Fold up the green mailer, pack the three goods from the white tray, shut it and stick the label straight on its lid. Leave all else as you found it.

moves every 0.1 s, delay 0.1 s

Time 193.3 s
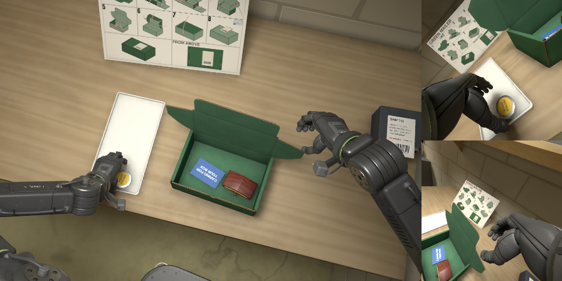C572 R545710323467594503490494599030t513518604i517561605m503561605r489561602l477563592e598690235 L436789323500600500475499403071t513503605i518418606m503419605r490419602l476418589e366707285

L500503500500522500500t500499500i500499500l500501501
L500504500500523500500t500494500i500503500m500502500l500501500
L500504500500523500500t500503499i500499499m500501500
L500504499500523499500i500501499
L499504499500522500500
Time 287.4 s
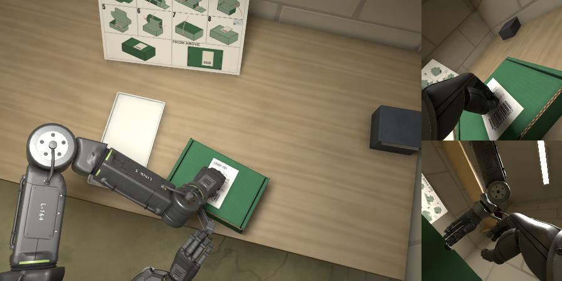C572 R493773281561525575505404528024t513521604i517557606m504557605r489558602l477560592e516793186 L501782314506600507439509422000t511462603i517457606m503459605r489458602l477456592e418712317

L487491477e497494499
L488500478
L493507486
L498512495
L500512499
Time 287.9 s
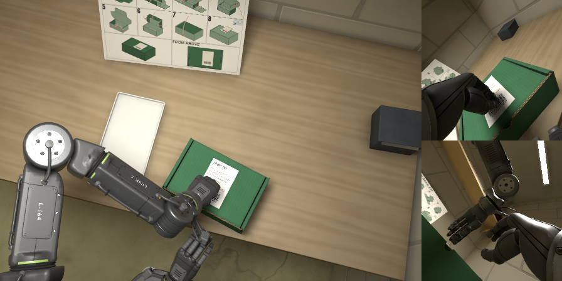C572 R493773281561525575505404528024t513521604i517557606m504557605r489558602l477560592e516793186 L498780307506600507439509422000t511462603i517457606m503459605r489458602l477456592e417711317

L500509499
Lt503491496i500508497m501503499
Lt503489495i500509496
L500504499
L500497499
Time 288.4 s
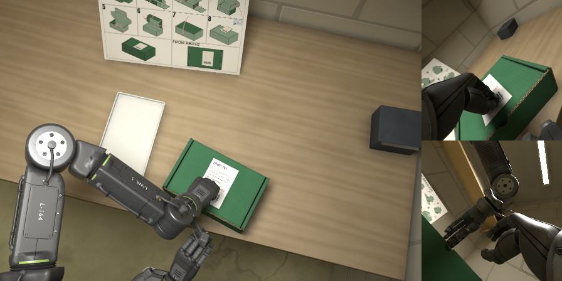C572 R493773281561525575505404528024t513521604i517557606m504557605r489558602l477560592e516792186 L498782307506600507439510422000t512462603i518458606m504459605r489458602l477456592e417713317

L500490498
L500488498i498508497
Lm500504498
L500496499
hold
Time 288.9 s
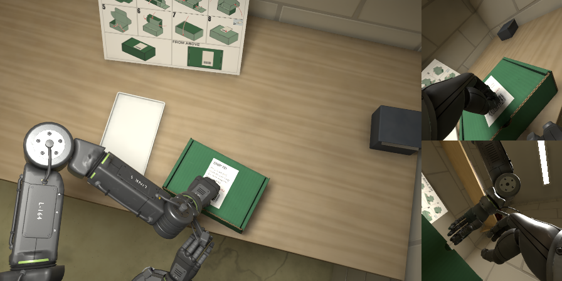C572 R493773282561526575505404529024t513521604i517557606m504557605r489558602l477560592e516793186 L498780307506600507438509422000t512461603i519458606m504458605r489458602l477456592e417711317

hold
hold
L500478506e496482497
L499458513t502497499i499502499m500497500r500495501l499495501e487469495
L489448524t501513501i501489501m500490501r500488501l498486501e471464492
